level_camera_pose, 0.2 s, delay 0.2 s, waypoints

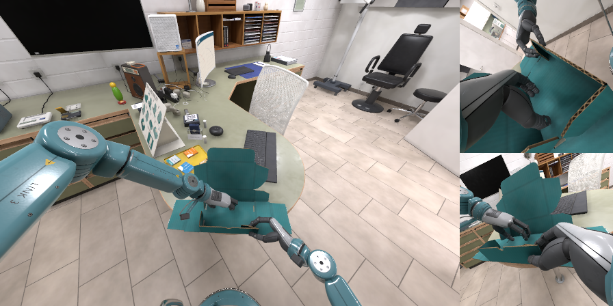R 81 592 201, -89 46 6, 6 0 100, 8, tips 16 40 123, 20 64 125, 4 63 124. L -32 609 304, 3 97 23, -100 2 5, 58, tips 13 -11 124, 20 -83 125, 4 -84 125. Base. Camera 1377, 0 70 72, 100 0 0
R520648300411546506506500600008t500500500i500500500m500500500 L492652326503597523400502505058t500500500i500500500m500500500 B500500500

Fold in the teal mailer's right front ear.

R530648300411546506506499600038t500482501i501512501m500508501 L491655326503598522400502505059t501501500i501500500m500502500
